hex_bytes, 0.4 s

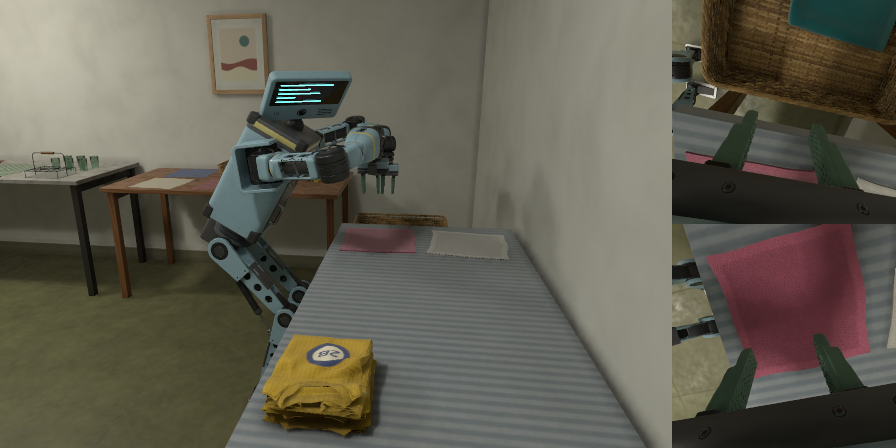R 137 400 1771, 3 99 16, 99 -1 -15, 58. L 216 476 2085, 1 100 0, 99 -1 -16, 52. Base. Camera 1388, 0 29 96, 100 1 0

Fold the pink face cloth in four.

5A667998C8027517FF9525065CC8147F98028009C8800800800
